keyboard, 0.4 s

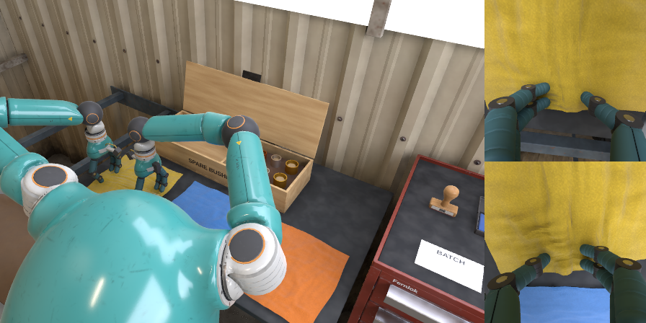R -266 769 808, 0 100 -1, 52 1 85, 41, tips 0 -30 146, 12 28 146, -12 29 147. L -436 771 897, 0 100 1, -45 1 -89, 43, tips 0 30 146, 12 -29 147, -12 -29 147. Base. Camera 789, 1 62 78, 100 -2 0

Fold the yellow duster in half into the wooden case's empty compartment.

R> a1 f7 L> f2 x1 thumb 0 -1 0 index 0 1 0
